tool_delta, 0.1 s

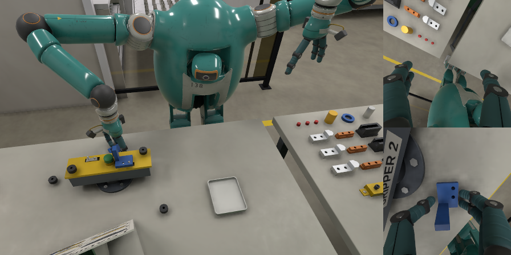R -258 680 581, -1 100 2, -67 -2 74, 45, tips 0 -32 146, 12 31 147, -12 30 147. L 369 395 703, 0 100 -1, -81 -1 -59, 126, tips 0 75 145, 12 -74 147, -12 -74 147. Base. Camera 1548, 1 70 71, 100 -2 0

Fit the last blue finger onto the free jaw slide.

R500502504499500500488t500509498i500494499m500494499 L500500500 B500500500
